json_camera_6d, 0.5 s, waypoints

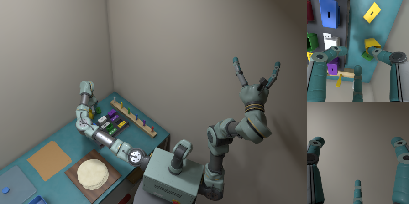R 361 -116 853, 17 -85 50, 86 37 34, 142, tips 0 -82 147, 71 41 147, -71 41 147. L -448 53 1700, -7 64 76, -100 -8 -2, 49, tips 0 32 147, 28 -16 146, -28 -16 146. Base. Camera 1533, 7 -64 -76
{"right": {"position": [0.361, -0.116, 0.853], "rotation": [0.475, -0.372, -0.798, 0.864, 0.369, 0.342], "gripper": 0.142, "thumb": [0.000, -0.082, 0.147], "index": [0.071, 0.041, 0.147], "middle": [-0.071, 0.041, 0.147]}, "left": {"position": [-0.448, 0.053, 1.700], "rotation": [-0.052, 0.760, -0.647, -0.996, -0.084, -0.018], "gripper": 0.049, "thumb": [0.000, 0.032, 0.147], "index": [0.028, -0.016, 0.146], "middle": [-0.028, -0.016, 0.146]}, "base": [0.000, 0.000, 0.000]}

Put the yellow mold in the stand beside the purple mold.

{"right": {"position": [0.361, -0.115, 0.852], "rotation": [0.474, -0.372, -0.798, 0.865, 0.368, 0.342], "gripper": 0.142, "thumb": [0.000, -0.082, 0.147], "index": [0.071, 0.041, 0.147], "middle": [-0.071, 0.041, 0.147]}, "left": {"position": [-0.464, 0.033, 1.719], "rotation": [0.309, 0.759, -0.573, -0.947, 0.193, -0.256], "gripper": 0.049, "thumb": [0.000, 0.033, 0.146], "index": [0.028, -0.016, 0.146], "middle": [-0.028, -0.016, 0.146]}, "base": [0.000, 0.000, 0.000]}
